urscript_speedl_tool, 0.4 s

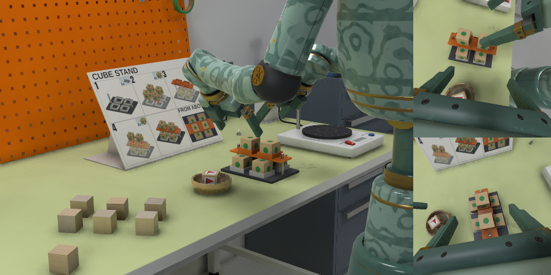R 164 362 1609, -48 76 43, 67 0 74, 106. L 75 365 1503, 42 79 45, 73 -1 -68, 110. Base. Camera 523, 0 25 97, 100 2 0

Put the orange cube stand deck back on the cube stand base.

speedl(in_tool([0.005, 0.000, -0.115, 0.00, 0.00, 0.00]), a=5) # right
rq_move(1) # right
speedl(in_tool([0.000, 0.000, 0.000, 0.00, 0.00, 0.00]), a=5) # left
rq_move(0) # left
set_base([0.000, 0.000, 0.000])
